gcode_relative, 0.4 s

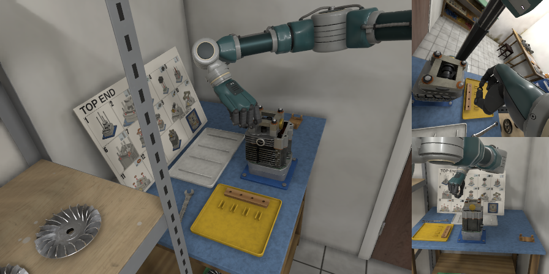R 539 -132 1006, -5 2 -100, -93 38 5, 2, tips 18 34 106, 19 58 108, 7 44 66, -10 42 59, -21 41 54. Base. Camera 307 493 1443, 41 -72 -57, -90 -43 -10

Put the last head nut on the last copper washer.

G91 G1 X-5.0 Y-25.9 Z19.4 A-0.1 B0.3 C17.1 S0.0
